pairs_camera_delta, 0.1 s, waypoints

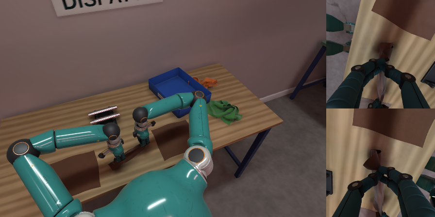R -113 183 1064, -5 66 75, 66 59 -47, 0, tips 0 -4 146, 12 4 147, -12 3 147. L -223 246 992, -5 65 76, -66 -59 47, 0, tips 0 6 145, 12 2 145, -12 -5 147. Base. Camera 977, 1 -69 -72

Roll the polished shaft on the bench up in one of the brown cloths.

R: position x=+7 y=+9 z=+1 rotation rx=+3.2 ry=-1.8 rz=+1.6 thumb thumb_x=+0 thumb_y=+34 thumb_z=-25 index index_x=+0 index_y=-28 index_z=-17 middle middle_x=+0 middle_y=-27 middle_z=-16 | L: position x=+6 y=+11 z=-1 rotation rx=+2.8 ry=-2.0 rz=+1.9 thumb thumb_x=+0 thumb_y=-7 thumb_z=-3 index index_x=+0 index_y=+3 index_z=-2 middle middle_x=+0 middle_y=+8 middle_z=-4
